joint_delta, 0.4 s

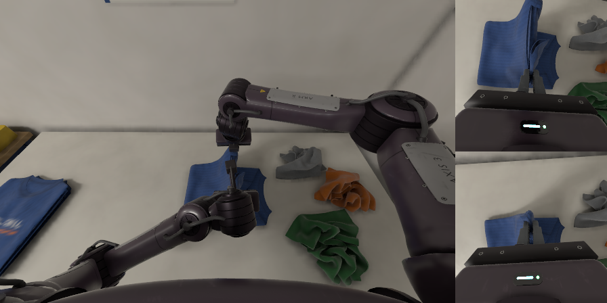R joints 91 15 -95 87 -79 -24 160, 571 -24 991, 43 -4 -90, 0 -100 5, 7. L joints 19 17 -61 130 -17 -106 80, 371 -25 990, 57 -4 -82, 0 -100 6, 8. Torso joints 774. Base. Head 0 50. Camera 133 -1 1480, 64 0 -77, 0 -100 0

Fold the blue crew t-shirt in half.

R451581494544590474456499 L551480422417485502564499 B500500500
